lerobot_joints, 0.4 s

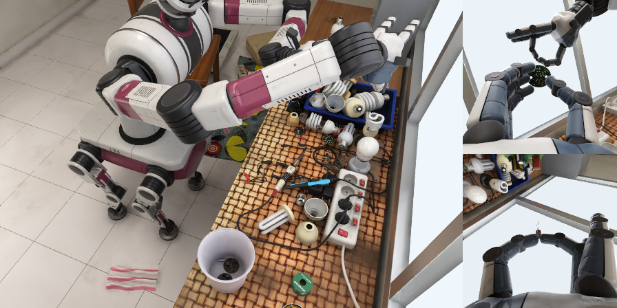R joints 153 28 94 49 135 70 124, 836 -103 408, 35 78 -51, -6 56 82, 1, tips 0 -11 129, 23 86 142, 0 8 131, -23 84 143. L joints 127 23 94 116 -24 67 -13, 733 -64 357, 81 -41 42, -29 -90 -32, 25, tips 0 18 144, 23 -16 145, 0 -24 147, -23 -16 145. Torso joints 16. Camera 750 -806 844, -24 60 -76, 93 37 0
{"right_j1.pos": 152.9, "right_j2.pos": 27.7, "right_j3.pos": 94.4, "right_j4.pos": 49.4, "right_j5.pos": 134.8, "right_j6.pos": 70.2, "right_j7.pos": 124.5, "right_grip.pos": 1, "right_thumb_x.pos": 0.0, "right_thumb_y.pos": -11.5, "right_thumb_z.pos": 128.8, "right_index_x.pos": 23.0, "right_index_y.pos": 86.2, "right_index_z.pos": 141.8, "right_middle_x.pos": 0.0, "right_middle_y.pos": 7.5, "right_middle_z.pos": 130.5, "right_ring_x.pos": -23.0, "right_ring_y.pos": 83.9, "right_ring_z.pos": 143.1, "left_j1.pos": 126.6, "left_j2.pos": 23.4, "left_j3.pos": 94.2, "left_j4.pos": 116.2, "left_j5.pos": -24.0, "left_j6.pos": 66.6, "left_j7.pos": -13.4, "left_grip.pos": 20, "left_thumb_x.pos": 0.0, "left_thumb_y.pos": 18.2, "left_thumb_z.pos": 143.7, "left_index_x.pos": 23.0, "left_index_y.pos": -16.0, "left_index_z.pos": 144.8, "left_middle_x.pos": 0.0, "left_middle_y.pos": -24.1, "left_middle_z.pos": 147.1, "left_ring_x.pos": -23.0, "left_ring_y.pos": -16.5, "left_ring_z.pos": 145.0, "t1.pos": 16.3}

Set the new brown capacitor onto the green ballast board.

{"right_j1.pos": 153.3, "right_j2.pos": 29.7, "right_j3.pos": 93.7, "right_j4.pos": 61.0, "right_j5.pos": 133.1, "right_j6.pos": 62.6, "right_j7.pos": 131.2, "right_grip.pos": 0, "right_thumb_x.pos": 0.0, "right_thumb_y.pos": -5.7, "right_thumb_z.pos": 125.7, "right_index_x.pos": 23.0, "right_index_y.pos": 86.1, "right_index_z.pos": 141.8, "right_middle_x.pos": 0.0, "right_middle_y.pos": -2.0, "right_middle_z.pos": 124.9, "right_ring_x.pos": -23.0, "right_ring_y.pos": 88.8, "right_ring_z.pos": 139.7, "left_j1.pos": 124.6, "left_j2.pos": 18.6, "left_j3.pos": 98.1, "left_j4.pos": 116.0, "left_j5.pos": -20.3, "left_j6.pos": 80.6, "left_j7.pos": -12.8, "left_grip.pos": 8, "left_thumb_x.pos": 0.0, "left_thumb_y.pos": 14.0, "left_thumb_z.pos": 142.3, "left_index_x.pos": 23.0, "left_index_y.pos": -16.2, "left_index_z.pos": 144.8, "left_middle_x.pos": 0.0, "left_middle_y.pos": -17.2, "left_middle_z.pos": 145.2, "left_ring_x.pos": -23.0, "left_ring_y.pos": -16.6, "left_ring_z.pos": 145.0, "t1.pos": 16.1}
